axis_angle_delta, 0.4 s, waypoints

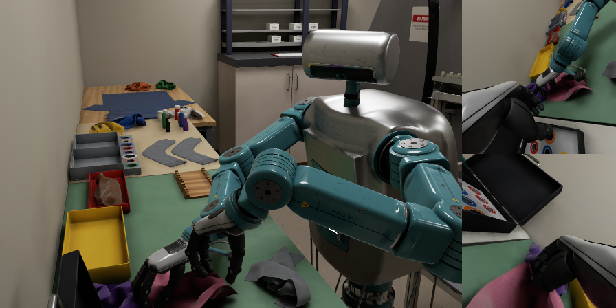R 640 191 25, 39 12 -91, 87 27 41, 13, tips 15 33 124, 21 61 125, 4 61 125. L 537 331 163, 0 0 -100, -66 75 0, 32, tips 15 -24 124, 21 -70 125, 4 -70 125. Base. Camera 704 983 589, -27 -91 -31, -96 28 0

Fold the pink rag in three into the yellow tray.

right position: -0.2 -0.2 -0.3; rotation: -0.30 0.95 0.08 1.3; gripper: 0.7; thumb: 0.0 0.2 0.0; index: 0.0 -0.2 0.0; middle: 0.0 -0.2 0.0
left position: 0.0 0.0 0.0; gripper: 3.2; thumb: 0.0 0.0 0.0; index: 0.0 0.0 0.0; middle: 0.0 0.0 0.0
base: 0.0 0.0 0.0
